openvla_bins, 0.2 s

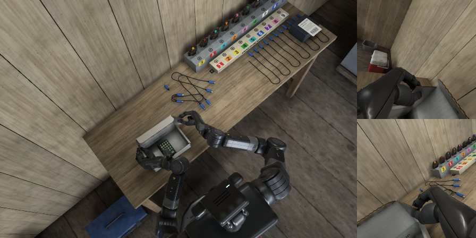R 9 4 1439, -85 9 52, 12 -93 36, 0, tips 15 40 125, 23 54 125, 8 53 126, -10 43 56, -22 42 51. L -182 151 1394, -51 -55 66, 81 -56 16, 0, tips 15 -41 124, 24 -54 126, 6 -55 125, -10 -43 56, -22 -41 51. Base. Camera 1484, -9 -38 -92

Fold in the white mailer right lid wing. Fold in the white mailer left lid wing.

128 129 127 128 128 128 0 127 122 128 128 131 129 129 132 129 128 128 128 128 128 128 119 132 127 126 150 176 0 128 131 128 128 126 128 128 126 128 128 128 128 128 128 128 128 128 128
